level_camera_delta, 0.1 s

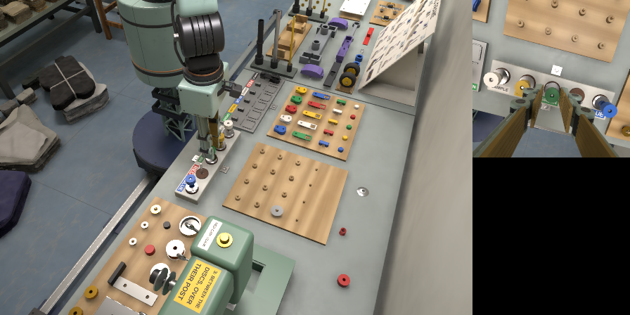R -72 728 661, 1 100 0, -30 0 -95, 33. Base. Camera 1590, 0 76 65, 100 0 0

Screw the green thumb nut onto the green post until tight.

R500500500500460500500 B500500500
